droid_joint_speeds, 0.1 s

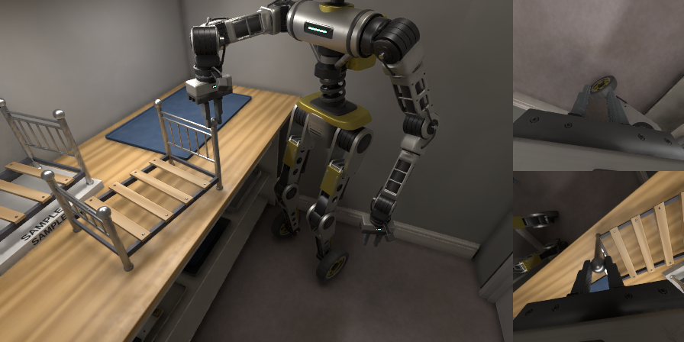R joints 83 4 -73 67 -103 102 145, 505 10 1046, 0 0 -100, 100 9 0, 25. L joints -32 18 -3 62 -153 32 -147, 49 350 513, 0 0 -100, 71 -71 0, 30. Torso joints 474. Base. Camera 846 651 1430, -48 -63 -62, -79 61 0

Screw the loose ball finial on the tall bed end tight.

[-0.01, 0.00, 0.02, 0.02, -0.01, 0.01, 0.35, 0.86, 0.00, 0.00, 0.00, 0.00, 0.00, -0.01, 0.00, 0.72, 0.000, 0.000, 0.000, 0.00]
